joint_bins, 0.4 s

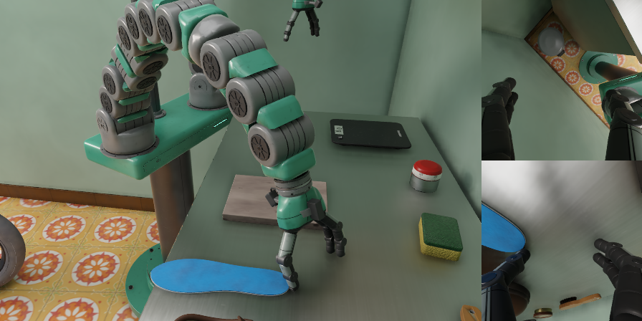R joints 12 16 6 15 -3 18 -94, 780 -446 931, 34 -3 -94, 29 96 8, 94, tips 0 -56 146, 12 55 147, -12 55 147. L joints 12 -4 22 24 -43 33 62, 332 433 1119, 0 0 -100, -36 -93 0, 126, tips 0 75 145, 12 -74 147, -12 -74 147. Camera 932 -916 1421, -47 72 -50, 84 54 -1

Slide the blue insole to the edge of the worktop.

138 120 132 139 119 121 120 197 128 128 128 128 128 128 128 128 128 128 128 128 128 128 128 128 255 128 128 128 128 128 128 128 128 128
